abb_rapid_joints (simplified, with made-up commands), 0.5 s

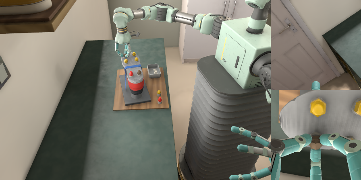R joints 93 51 -81 78 -135 126 101, 553 -381 216, 0 0 -100, 47 88 0, 15, tips 0 -16 146, 13 8 147, -13 7 146. L joints -4 45 69 120 -103 95 -141, 359 477 370, 89 -45 -7, -45 -89 -2, 142, tips 0 82 147, 71 -41 147, -71 -41 147. Torso joints 405. Base. Camera 679 778 927, -11 -75 -65, -98 20 -6
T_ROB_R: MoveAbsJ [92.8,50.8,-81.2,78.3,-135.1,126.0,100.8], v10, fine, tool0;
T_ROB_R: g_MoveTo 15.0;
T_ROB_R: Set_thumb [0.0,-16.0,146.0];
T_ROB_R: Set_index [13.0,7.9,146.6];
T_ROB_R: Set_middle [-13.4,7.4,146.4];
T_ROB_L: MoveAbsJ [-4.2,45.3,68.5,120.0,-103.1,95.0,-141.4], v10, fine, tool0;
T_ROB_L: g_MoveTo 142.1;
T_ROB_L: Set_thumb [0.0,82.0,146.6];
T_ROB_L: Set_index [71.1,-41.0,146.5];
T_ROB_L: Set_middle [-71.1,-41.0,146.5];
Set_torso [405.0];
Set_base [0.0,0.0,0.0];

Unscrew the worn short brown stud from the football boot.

T_ROB_R: MoveAbsJ [99.3,51.2,-92.4,78.5,-125.3,118.1,33.2], v100, fine, tool0;
T_ROB_R: g_MoveTo 0.6;
T_ROB_R: Set_thumb [0.0,-6.1,141.1];
T_ROB_R: Set_index [-0.4,-0.1,138.5];
T_ROB_R: Set_middle [0.6,0.4,138.4];
Set_base [0.0,0.1,0.0];
